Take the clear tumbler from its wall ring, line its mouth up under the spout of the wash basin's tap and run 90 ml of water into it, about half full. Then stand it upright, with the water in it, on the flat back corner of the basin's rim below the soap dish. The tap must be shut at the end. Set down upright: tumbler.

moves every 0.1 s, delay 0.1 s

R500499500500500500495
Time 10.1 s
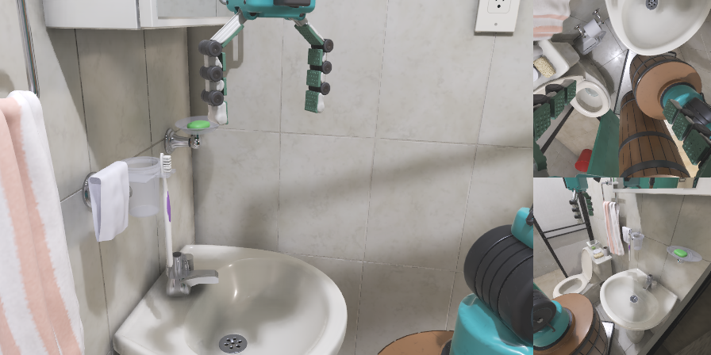C519 R503523382500600500583500556116

R495502506502497503500
R487506515504492507491
R482509520506489509500
R481509522507488510486
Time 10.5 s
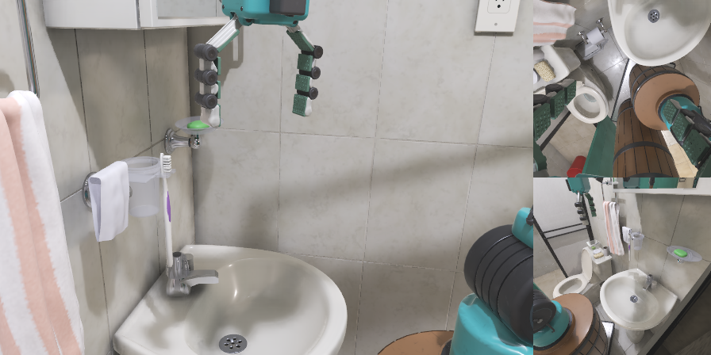C519 R498526388492600504577504564116

R481509522507488510500
R481509522507488510481
R480510522507488511500
R480509522507488511493
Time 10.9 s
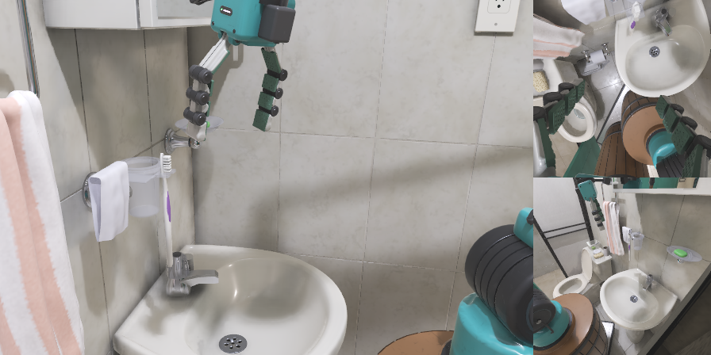C519 R489530398476596511563507577097

R481509522508488510500
R480509522508488510495
R480509522507488511500
R481509522507488511495
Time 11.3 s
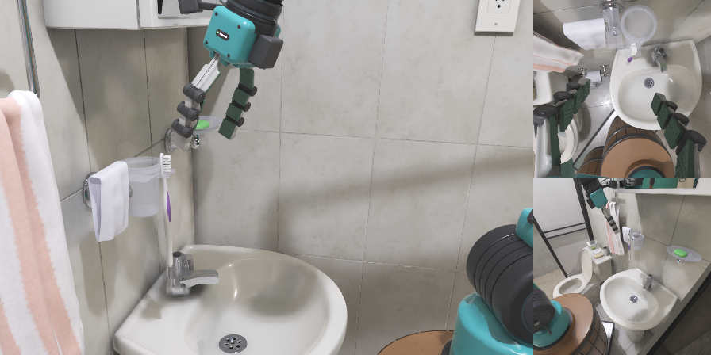C519 R480535407459590515546506588087

R481509522507488511500
R480508522507488510495
R481508522507488510500
R481509521507488511500
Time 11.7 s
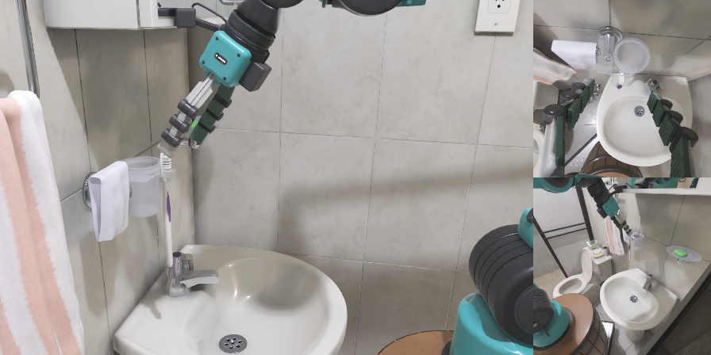C519 R471539417444582514528503596078

R486506516505491508500
hold
R499499501501500501500
R501499500
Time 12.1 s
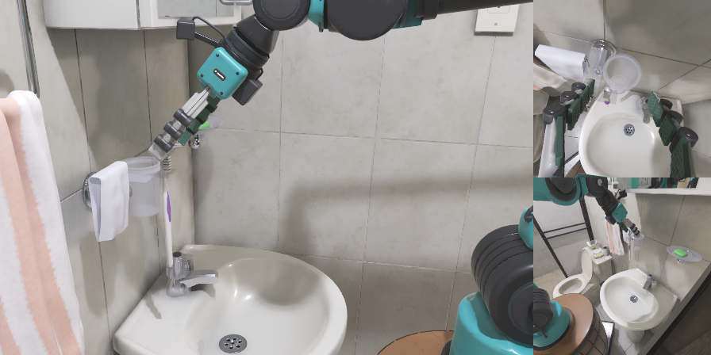C519 R468541421437577513521500598078

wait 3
R500499499
hold
R501499499
hold
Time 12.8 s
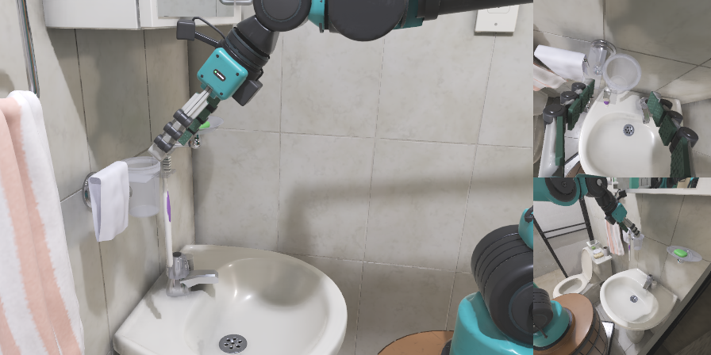C519 R468541421437577513521500598078

hold
R488500501
R477502503
R474504504
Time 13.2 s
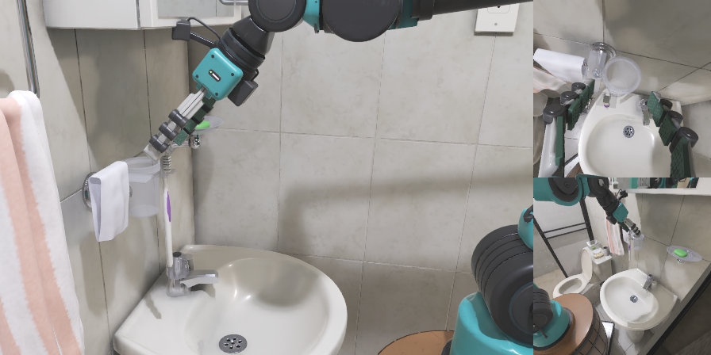C519 R463541422437577513521500598078

R478504503
R485505502
R491507501
R495507501
